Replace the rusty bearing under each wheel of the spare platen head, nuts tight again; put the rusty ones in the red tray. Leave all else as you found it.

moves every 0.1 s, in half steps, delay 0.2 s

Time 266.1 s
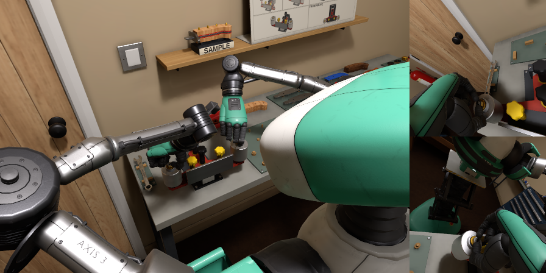C538 R517623399500600493500493400003t517533607i518557609m506544574r490540566l478539559e588587395 L467623374494600503588507453002t518466607i518442608m506456574r491460566l479461559e439557297

Rr500500498l500500498 Lt501488493i502512493m500500498r499499498l500500499
Rt500504499i501494498m500500498 Lt503479486i505521485m500500497r500500497l500500497
Rt500505498i501493497r500500498 Lt504474481i506525480m500500497r500500497
Rt500506497l501500499 Lm500500497r500500497l501500497
R500502500i501492496m500500499 Lt504473480i507526479m500500497r500500497
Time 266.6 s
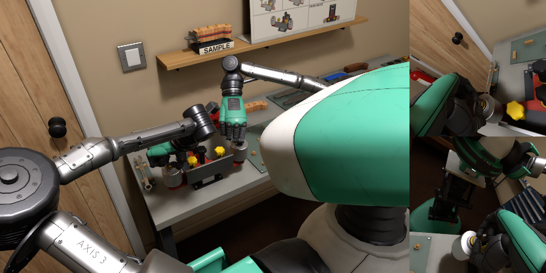C538 R517623399501600493500493400002t518534606i519557609m506544571r490540563l478539557e588587395 L467623374494600503588507453001t518466607i518442608m506456571r490460563l479461557e439557297

R500504500t501507496 L500504500i506526479m500500497r500500497l501499498
R500506500t501508496i502491495m500500499r500501499l500500499 Lm500500497r500500497l500500498
L500506500
Rt501509495i502490494m500500499 Lm500500497r500499497l500500498
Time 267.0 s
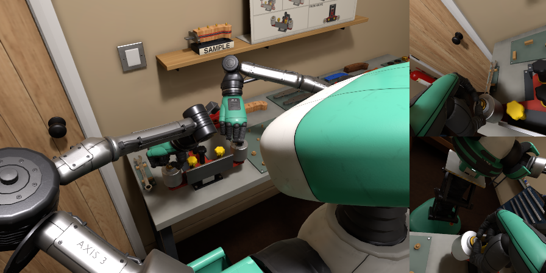C538 R517623398500600493500493400002t517534606i518557608m506544570r490540562l479539556e588587395 L467623374494600503588507453001t518465607i518442608m506456568r490460560l479460554e439557297

hold
Rt501510495i502489494m500500499r500500499 Lm500500497
R500506500500506500500t501511495i502488493l500501499 L500506502500506500500m500499498r499499499l500499499
R500506502500526500500 L498506502500526500500
R502506502500552500500t501512494i502487492m500500499e556500503 L498506502500550500500e476514452
